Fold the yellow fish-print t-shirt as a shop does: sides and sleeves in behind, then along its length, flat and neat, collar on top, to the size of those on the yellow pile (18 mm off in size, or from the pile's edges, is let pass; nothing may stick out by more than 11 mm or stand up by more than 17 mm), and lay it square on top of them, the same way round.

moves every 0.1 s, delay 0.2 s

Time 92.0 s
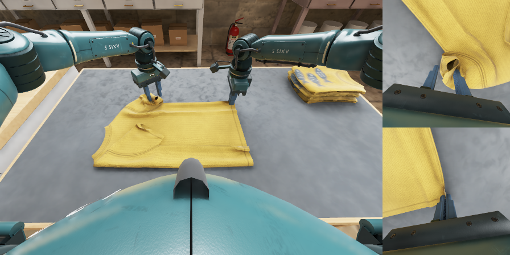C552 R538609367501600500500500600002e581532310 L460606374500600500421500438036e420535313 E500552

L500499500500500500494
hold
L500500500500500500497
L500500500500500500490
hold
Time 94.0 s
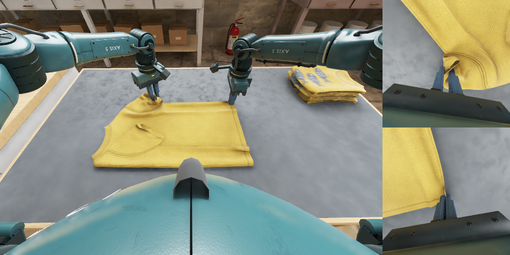C552 R538609367501600500500500600002e581532310 L460607374500600500421500438008e420535313 E500552

L500500500500500500495
hold
hold
hold
hold
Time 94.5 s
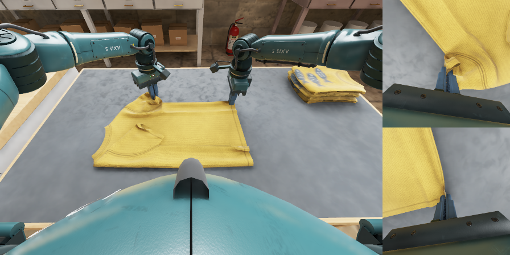C552 R538609367501600500500500600002e581532310 L460607374500600500421500438003e420535313 E500552

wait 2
L500498501
L500496502500498500500
L500494503500497500500
L500493504500496500500
L500492505500495500500
L500492505500494500500
L500494506500494500500
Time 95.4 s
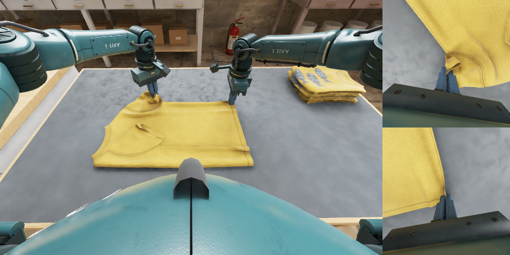C552 R538609367501600500500500600002e581532310 L460605375500600500424500435003e421535313 E500552

L500497506500494500500
L500499506500494501500
L500500506501494501500
L499502507501494500500
L499503507500493500500
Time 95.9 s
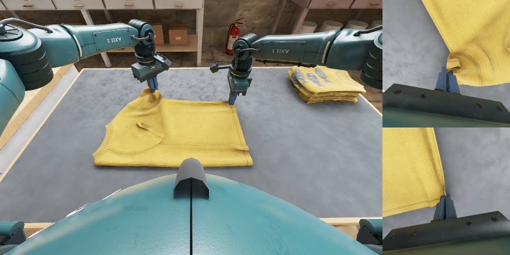C552 R538609367501600500500500600002e581532310 L460602378500600500431500427003e424534314 E500552

L499504508500493500500
L499504508500493500500
L499506507500493500500
L499507506500493500500
L500506505501495500500
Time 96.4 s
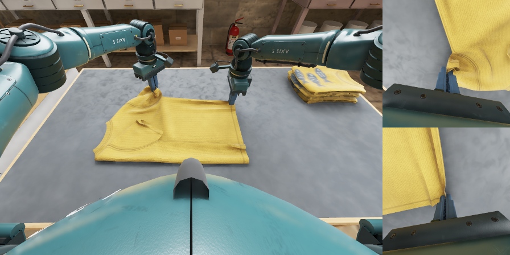C552 R538609367501600500500500600002e581532310 L460604382500600500440500420003e428537315 E500552

L500504504501497500500
hold
L499501501500499500500
hold
L500500500
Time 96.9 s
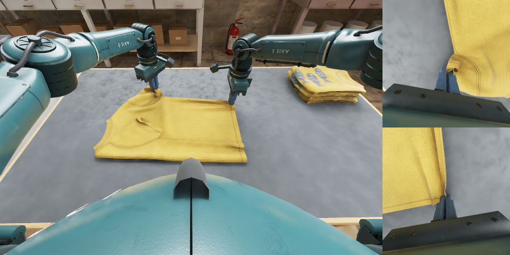C552 R538609367501600500500500600002e581532310 L460606384500600500447500415003e432539315 E500552

hold
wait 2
L501500502500500500510
L502501503500500500518
L503501504502500500500
L502501506505500500516
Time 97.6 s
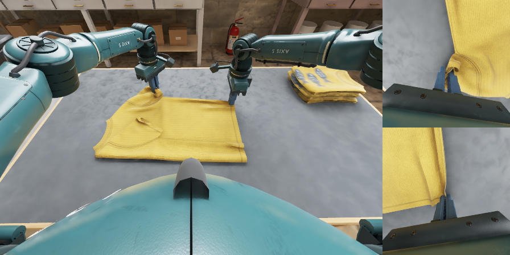C552 R538609367501600500500500600002e581532310 L460606385500600500447501415012e432539315 E500552

L499500509507500500500
L496499511508500500512
L498499510508500500500
L501500508507500501500
L503500505507500500500
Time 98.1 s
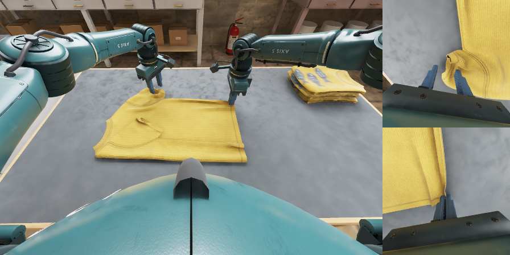C552 R538609367501600500500500600002e581532310 L460606389500599511447509416042e431539315 E500552

L503499504507500500500
L503499504507500500500
L505500506507500500500
R500500500 L506500508507500500500
L506500510507500500500
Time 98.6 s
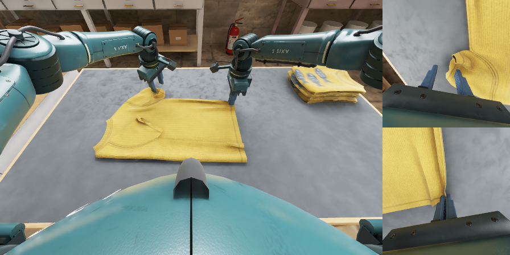C552 R538609367501600500500500600002e581532310 L462606391500597523447520417042e427537314 E500552

L507500510506500500500
L507500510506500500500
L507500511505500500500
L506500511505500500500
L506499510504500500500
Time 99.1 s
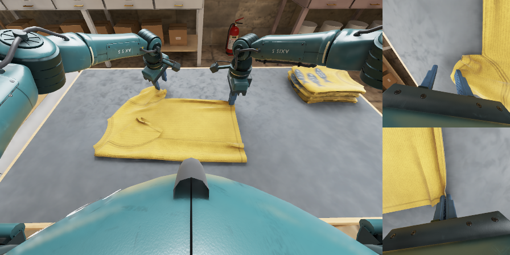C552 R538609367501600500500500600002e581532310 L465606396500594535447529420042e428537315 E500552

L506497509503500500500
L506494509
L505491508
L503487505497500500500
L500484501494500500500
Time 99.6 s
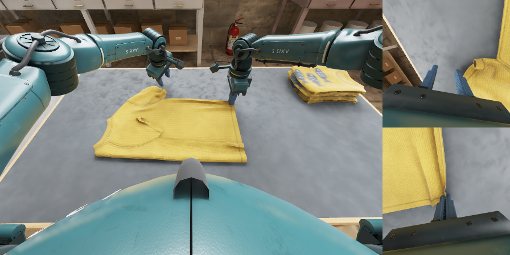C552 R538609367501600500500500600002e581532310 L468604402500592539447533422042e433538315 E500552

L497482497491500500500
L494482492489500500500
L492484488488500500500
L492488487489500500500
L495493491493500500500
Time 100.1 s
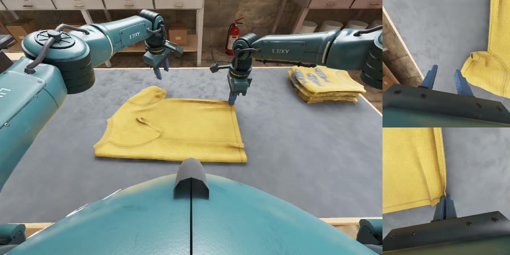C552 R538609367501600500500500600002e581532310 L467596400500597526447522418042e441537315 E500552

hold
hold
hold
L498501498499498500500
L495502496498496499500
L492503494498493499500
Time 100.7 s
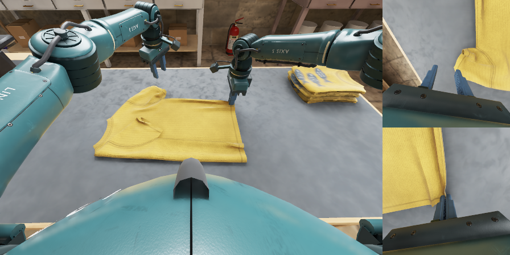C552 R538609367501600500500500600002e581532310 L465593397500598517447515416042e445537315 E500552

L492504492497491499492
L494506489497489498500
L496507486496487498500
L495507487496487499500
L494507489496488499493
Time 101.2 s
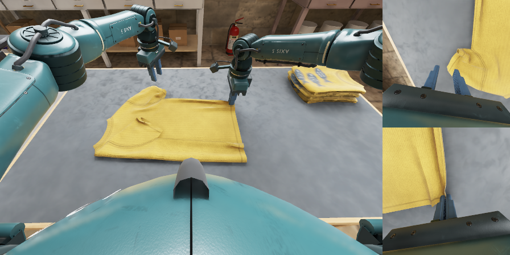C552 R538609367500600500500500600002e581532310 L462595393500599513462512408034e437536315 E500552

L494508491496489499500
L494508491496489499495
L497509491497490499500
L499510491497490499495
L500511492497491500500
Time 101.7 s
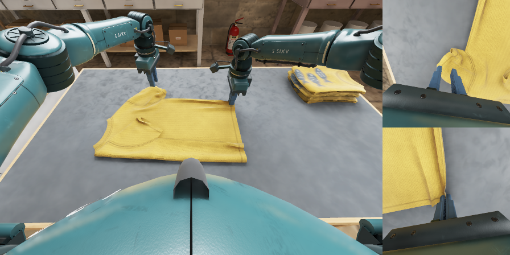C552 R538609367501600500500500600002e581532310 L459599387500600505482505402022e432536315 E500552

L500511492497491500500
L501510493498492500500
L500509494498494500500
L501507496499497500500
L502505498
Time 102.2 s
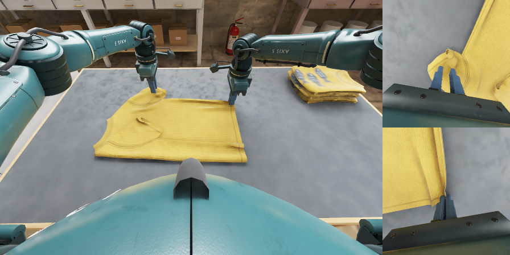C552 R538609367501600500500500600002e581532310 L459605383500600501498501400017e429538315 E500552

L504503500
L506503500
L508503500
L509502500
L509501500
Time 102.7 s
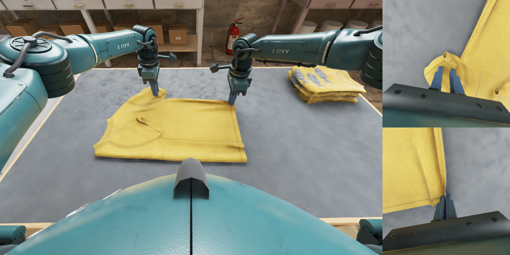C552 R538609367501600500500500600002e581532310 L461607382500600500500500400017e430539315 E500552

L509501500
L509501500
L509500500
L509500500
L509501499
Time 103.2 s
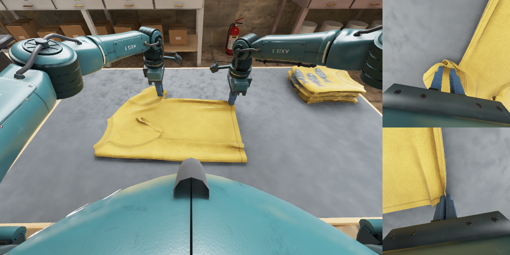C552 R538609367501600500500500600002e581532310 L465608382500600500500500400017e434540315 E500552

L509501499
L509500500
L509500500
L509500500
L508500500
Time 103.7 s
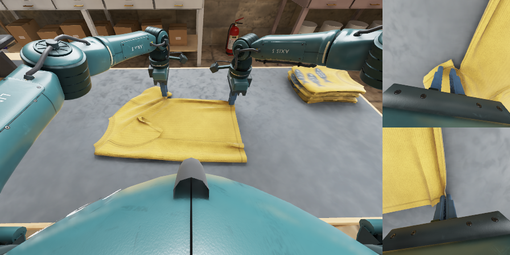C552 R538609367501600500500500600002e581532310 L470608382500600500500500400017e438541315 E500552

L508499500500499500500
L508496500
L508493501500498500500
L506491502500497500500
L502491502500497499500
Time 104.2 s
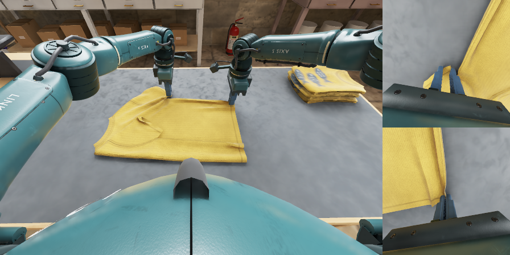C552 R538609367501600500500500600002e581532310 L475607382500600500501500400017e442541315 E500552

L498491502500497498500
L494491503501496498500
L495490505502495497500
L496490506502495496506
L493492506502495495500
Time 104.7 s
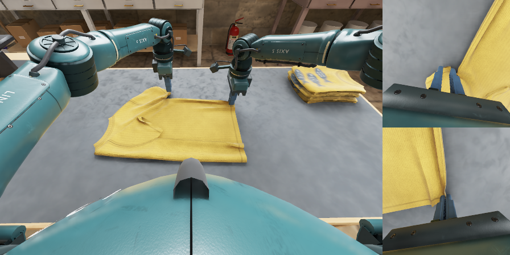C552 R538609367501600500500500600002e581532310 L474602384502600501508501400017e442539315 E500552

L488494505502495495500
L485495505502495495500
L485497504501495495505
L486499504501495495500
L486500504500495496500
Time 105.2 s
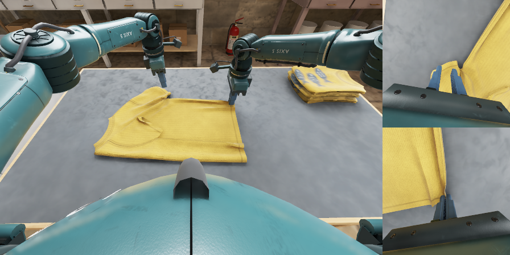C552 R538609367501600500500500600002e581532310 L469598386511599505517503402027e434537315 E500552

L485501504500495496500
L486502504500496496500
L485503504500496495500
L485504503500496496505
L485505502500496496500
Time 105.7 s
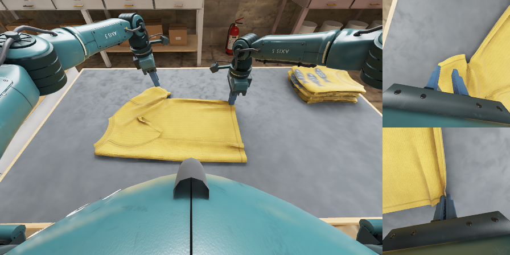C552 R538609367501600500500500600002e581532310 L462599389518598507525502403028e427538314 E500552

L489504502500496497500
L491503502500497498500
L494502502500498498500
L497502501
L499501500500500500500
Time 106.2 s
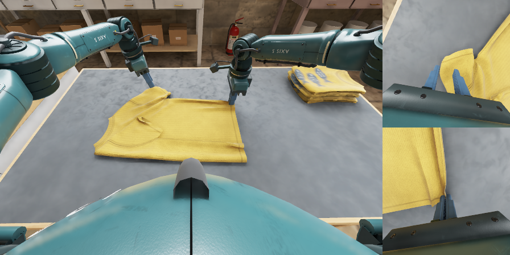C552 R538609367501600500500500600002e581532310 L455601390524597508532500405033e422540313 E500552

hold
hold
L500502500
L500504500
L501506499
L501507499
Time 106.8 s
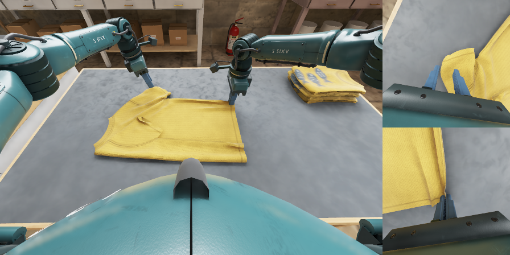C552 R538609367501600500500500600002e581532310 L455601390524597508532500405033e422540313 E500552

L501509499
L502509499
L502509499
L502510499
L501510499
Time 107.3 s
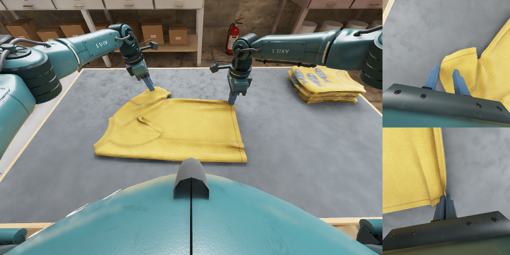C552 R538609367501600500500500600002e581532310 L455605389524597508532500405033e422542313 E500552

L501509500
L501506500
L501505499
hold
L501505500500500500495
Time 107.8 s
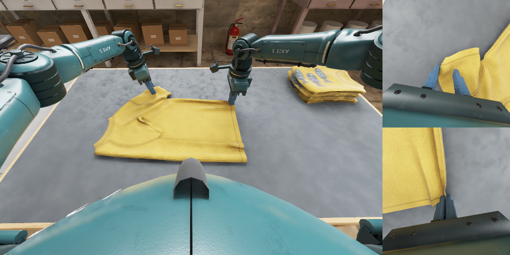C552 R538609367501600500500500600002e581532310 L456609389524597508532500405033e423544314 E500552

L501505499
L501505498500500500490
L501505498500500500496e498499501
L500505499500500500497e498496499
L501505498e498498499
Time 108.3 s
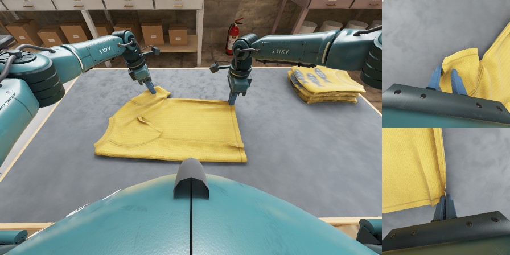C552 R538609367500600500500500600002e581532310 L456609389524597508532500405022e422544313 E500552

L501505497500500500490e496500499
L500505498500500500496e497502500
L500505498500500501497
L500505497
L500505497500500500496
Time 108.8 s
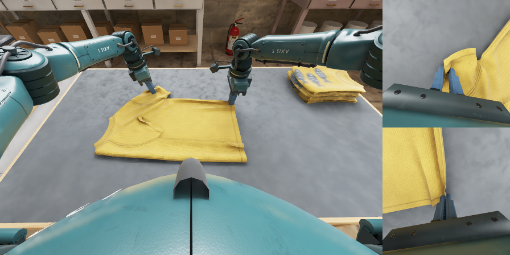C552 R538608367501600500500500600002e581532310 L457609388525597508532500405015e421543313 E500552

hold
L500505498500500500497
L500505497
L500505497
L501505497
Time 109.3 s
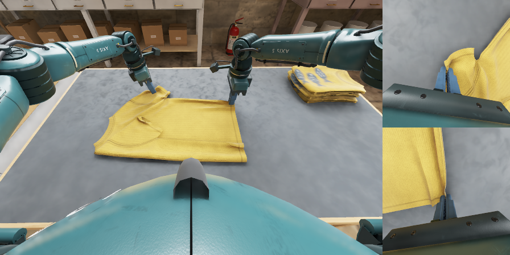C552 R538608367500600500500500600002e581532310 L457609387524597509532500405005e419542313 E500552

L501505497
hold
L500505498
hold
hold
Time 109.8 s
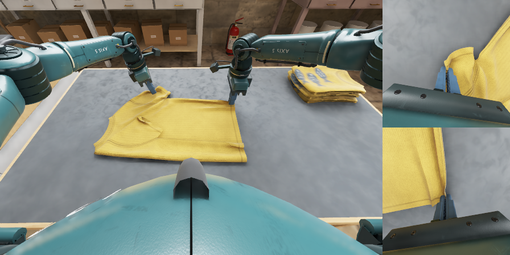C552 R538608367501600500500500600002e581532310 L457609386524597509532501405005e418542312 E500552

L499501499499501500500
R500500501 L498497499499502500500
R500500502 L496494501500504501500
R500500502 L494493502501504501500
R500500502500501501500 L493494501502505500500
R500499503500502501500 L492495500502505500500
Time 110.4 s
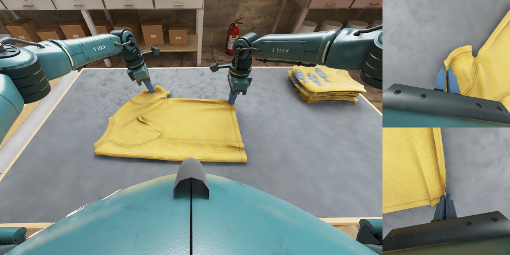C552 R538608367501600500500500600002e581532310 L456607386524597508529501404005e418541312 E500552

L493495498501505500500
L495496496501504500500
L497497496500503500500
L498498497
R500500500 L500497497500501500500
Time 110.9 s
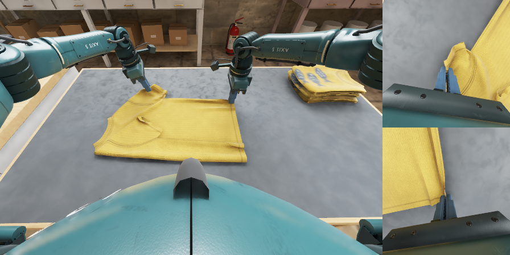C552 R538608368500600500501500600002e580532310 L453605385524597508521503402005e414540311 E500552

R500499499 L500496495
L500495494500501501500
R500499499 L500495494500502501500
R500499499500501500500 L500494493500502500500
R500498498 L499492492500502500500
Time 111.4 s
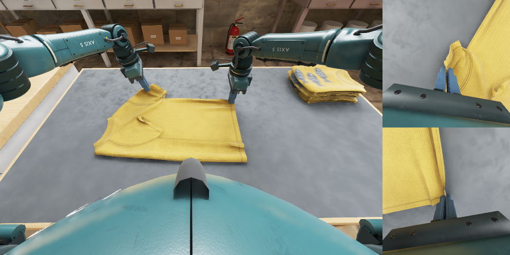C552 R538608368500600500501500600002e581532310 L453603383524597508519503402005e411538310 E500552

R500498497 L499491491500502500500
R500498497 L500491489500503500500
R500497496 L500490488500503500500
R500496495500501500500 L499488487501503500500
R501495495 L499488487501503500500
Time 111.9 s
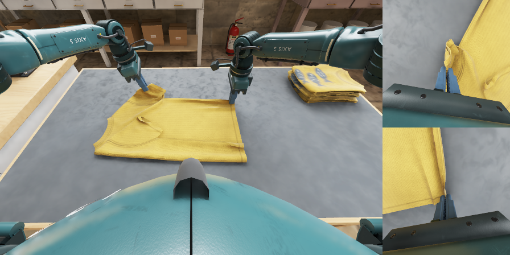C552 R538607366500600500502500600002e581531310 L452598378524597507515504401005e406535308 E500552

R500495494 L499488487500503500500
R500494494 L500486487500503500500
R500492493501501500500 L500485486501503500500
R500488491502501500500 L499483486501504500500
R500486489503501500500 L499483486501504500500
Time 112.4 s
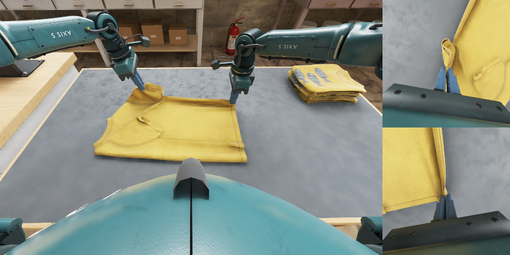C552 R538604363500600500503500600002e584529309 L452592371524597507510505401005e400531304 E500552

R499486489503501500500e509485493 L500483485501504500500
R499487488504501500500 L500485484501503500500
R499489486505500500500 L499488484501503500500
R500492485505500500500 L499492484502504501500
R500496485506500500500 L499496482503504501500
